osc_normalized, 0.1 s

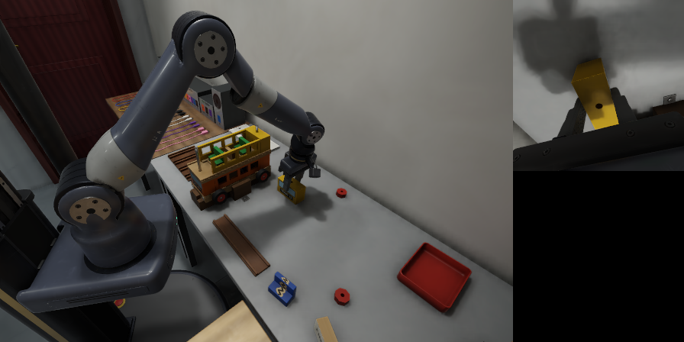R 542 172 51, -8 15 -98, -88 -47 0, 40. Base. Camera 337 -426 594, 12 78 -62, 99 -16 -2

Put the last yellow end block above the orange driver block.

[0.000, 0.002, 0.031, 0.000, 0.000, 0.000, 0.45, 0.000, 0.000, 0.000]
